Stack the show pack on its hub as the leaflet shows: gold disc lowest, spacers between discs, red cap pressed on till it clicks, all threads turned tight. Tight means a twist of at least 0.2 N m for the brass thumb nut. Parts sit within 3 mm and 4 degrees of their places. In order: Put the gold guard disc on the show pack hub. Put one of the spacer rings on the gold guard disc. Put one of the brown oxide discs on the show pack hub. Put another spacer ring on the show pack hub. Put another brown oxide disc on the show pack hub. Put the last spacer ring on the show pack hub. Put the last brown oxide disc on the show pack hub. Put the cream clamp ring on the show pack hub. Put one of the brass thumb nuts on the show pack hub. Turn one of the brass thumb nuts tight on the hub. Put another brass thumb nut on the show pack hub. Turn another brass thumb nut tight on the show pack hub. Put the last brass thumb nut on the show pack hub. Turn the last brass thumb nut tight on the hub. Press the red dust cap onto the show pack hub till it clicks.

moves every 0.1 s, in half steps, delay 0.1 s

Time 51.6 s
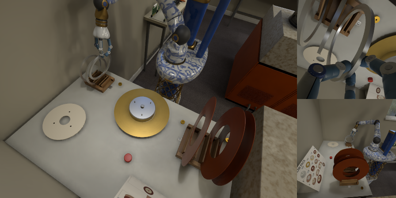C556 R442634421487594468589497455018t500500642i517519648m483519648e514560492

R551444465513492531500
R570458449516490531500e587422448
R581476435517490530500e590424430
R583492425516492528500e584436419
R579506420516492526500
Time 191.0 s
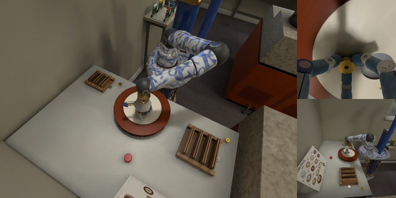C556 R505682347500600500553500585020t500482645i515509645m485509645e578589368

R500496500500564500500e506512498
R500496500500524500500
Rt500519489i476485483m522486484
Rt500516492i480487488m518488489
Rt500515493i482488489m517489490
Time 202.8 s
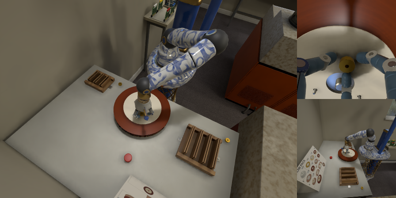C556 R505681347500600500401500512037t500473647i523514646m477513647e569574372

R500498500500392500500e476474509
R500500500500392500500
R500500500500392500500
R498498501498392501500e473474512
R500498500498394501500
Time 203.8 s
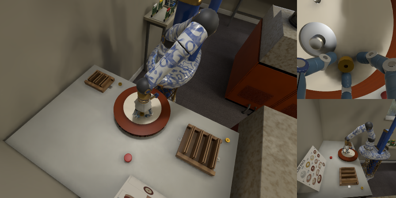C556 R505681347500600500531500405037t500473647i523514646m477513647e553560378

R502500499500392500500
R500500500500392500500e468484514
R500500500500392500500
R500500500500392503500
R500498500498400501500
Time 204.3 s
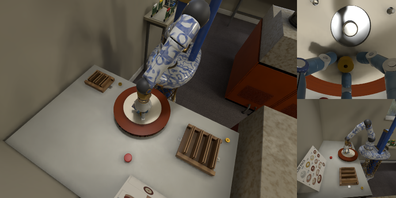C556 R506681346500600500597500476037t500473647i523514646m477513647e544556382

R500498500500438500500e482494507
R500500500500478500500
R500500500
hold
hold
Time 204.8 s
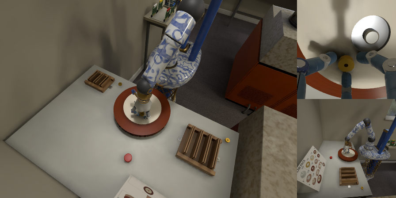C556 R506681347500600500599500514037t500473647i523514646m477513647e541555383

hold
Rt500505500i496497500m505497500
R500500500500502500500t500511500i491495500m509495500
Rt500506500i495497500m504497500
Rt500507497i491495496m509495496
Rt500514492i483490489m518490489
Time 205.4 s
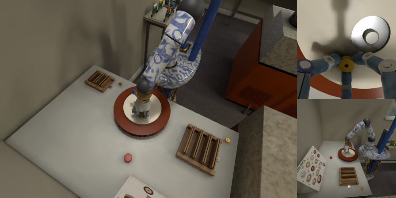C556 R505681347500600500599500513024t500480647i518510647m483510647e541555383

R500500500500502500500t500522487i473484481m527484480
R500498500500512500500t500521489i476486484m525486483
R500498500500528500500t500515493i482489489m518490489
R500498500500558500500m518489489
R501498502500588500500e534512487
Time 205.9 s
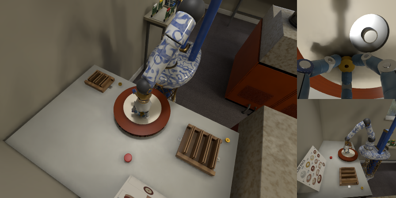C556 R505681346500600500600500497020t500482645i516509645m485509645e543555382

R501498502500604500500t500516492i480489488m519488488
R501498502500608497500t500519490i477488486m522486486
R501498502500606497500t500521488i474486483m525485483e535518486
R501498502500606500500t500522487i474485482m526484481
R503498500500606500500
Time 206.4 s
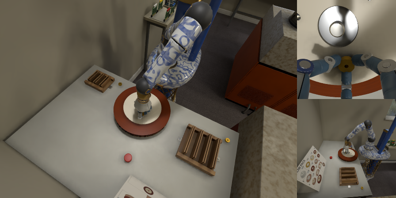C556 R505681347500600500556500417020t500482645i516509645m485509645e553560379

R501498502500608500500e535522486
R501498502500606500500
R503498500500606500500e535526486
R501498502499608498500
R502498499499608498500e531528487
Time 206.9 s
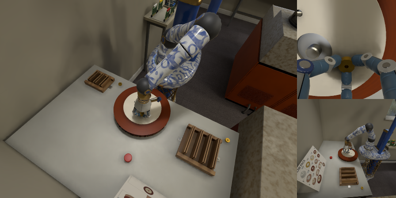C556 R505681347500600500461500408020t500482645i516509645m485509645e561566375

R502498499499608498500
R502498499500606500500
R502498499500606500500e528528490
R502498499500606500500
R502498499499606498500e524528491
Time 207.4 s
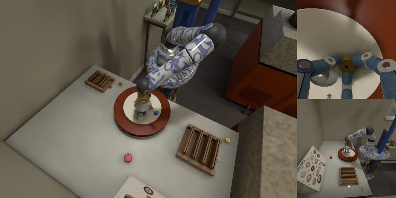C556 R505681347500600500401500483020t500482645i516508645m486510645e569574372

R500498500499606498500i472487482m524480481
R500498500500608500500
R500498500500600500500t500521489i471489481m523479481e519526495
R499498498500564500500
R499498498500524500500
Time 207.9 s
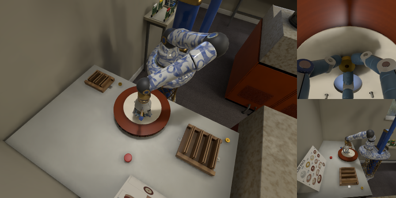C556 R506681347500600500428500569020t500482645i517507645m487511645e573580370

Ri470489481m522478481
hold
R500498500500500500500
R500498500500508500500
R500498500500518500500
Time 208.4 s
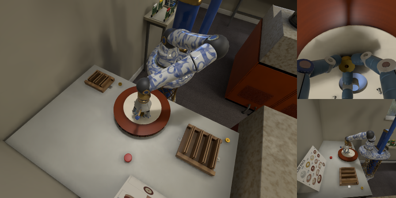C556 R505681347500600500431500573020t500482645i517508645m486510645e573581370

R500498500500524500500i470490481m522478481
R500498500500524500500
R500498500500522500500
R500498500500524500500
R500498500500524500500m522477481
